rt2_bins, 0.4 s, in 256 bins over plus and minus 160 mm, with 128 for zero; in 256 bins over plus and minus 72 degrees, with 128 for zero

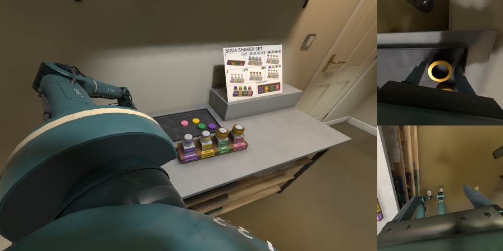R 516 -220 280, 0 0 -100, 0 -100 0, 110. L 158 742 23, 1 0 -100, 55 83 1, 68. Base. Head 54 40. Camera 80 69 512, 45 62 -64, 81 -59 0

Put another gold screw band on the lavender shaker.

0 128 128 128 128 128 128 0 129 128 128 128 128 128 162 128 128 128 128 128
